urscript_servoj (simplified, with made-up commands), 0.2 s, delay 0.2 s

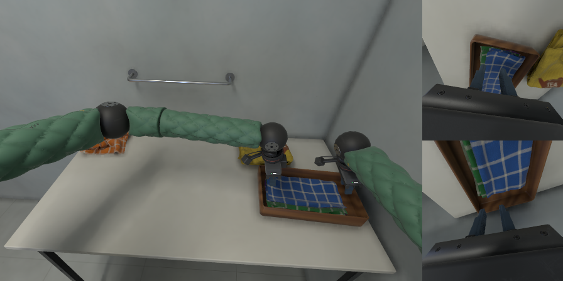R joints 79 55 -86 83 -117 82 -80, 913 -521 150, 20 -29 -94, 92 37 8, 30. L joints 77 2 -85 77 70 -79 6, 817 -280 151, 15 -16 -98, 92 37 8, 31. Torso joints 709. Base. Camera 264 -315 745, 68 36 -64, 48 -88 2
right: servoj([1.3719, 0.9535, -1.5019, 1.4539, -2.0414, 1.4292, -1.3902])
right: rq_move(186)
left: servoj([1.3483, 0.0412, -1.4870, 1.3417, 1.2246, -1.3855, 0.0994])
left: rq_move(183)
set_torso([0.709])
set_base([0.000, 0.000, 0.0000])

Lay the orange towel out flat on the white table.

right: servoj([1.3867, 0.9451, -1.5121, 1.4914, -2.0157, 1.4456, -1.3492])
left: servoj([1.3565, 0.0967, -1.4952, 1.4204, 1.2223, -1.3923, 0.1735])
set_base([0.000, 0.000, 0.0001])
